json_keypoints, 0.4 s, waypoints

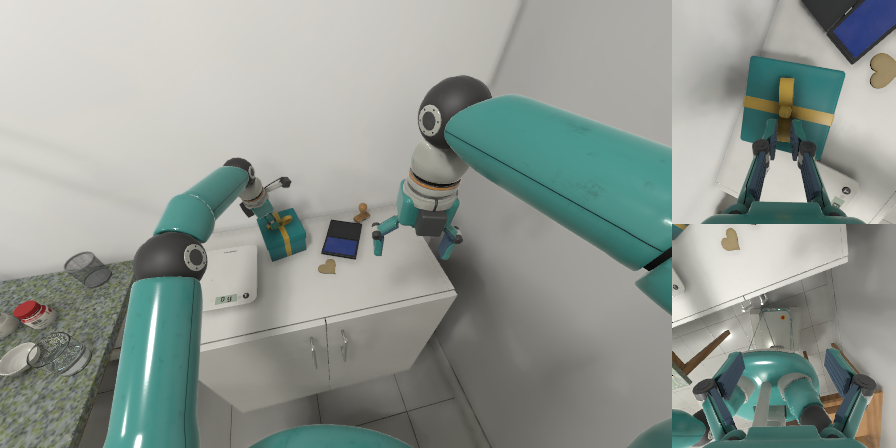R 427 -100 352, 0 0 -100, 0 -100 0, 96. L 709 243 123, 28 -11 -95, -78 -61 -15, 16. Camera 142 5 700, 70 5 -71, 7 -100 0
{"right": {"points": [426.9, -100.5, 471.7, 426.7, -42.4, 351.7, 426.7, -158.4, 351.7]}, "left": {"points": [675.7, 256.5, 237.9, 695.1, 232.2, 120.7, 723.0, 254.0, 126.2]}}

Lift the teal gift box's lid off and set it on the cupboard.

{"right": {"points": [426.8, -100.3, 471.9, 426.7, -42.2, 352.0, 426.7, -158.2, 351.9]}, "left": {"points": [661.3, 252.0, 276.2, 682.6, 230.4, 159.3, 704.9, 248.0, 163.6]}}
